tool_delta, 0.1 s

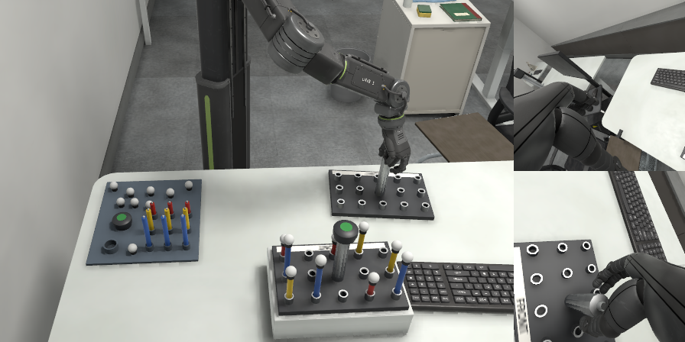R 349 831 1030, -21 94 28, 55 35 -76, 39, tips 12 14 104, 20 65 105, 5 65 105, -8 34 55, -18 33 50. L 464 344 1148, 0 100 0, -89 0 46, 81, tips 13 10 103, 18 -89 104, 3 -90 105, -11 -90 102, -24 -88 86. Base. Camera 957, 0 64 76, 100 -1 0

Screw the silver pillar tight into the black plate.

R501500500500476434501t500500500i500500500m500500500r500500500l500500500 L500500500 B500500500
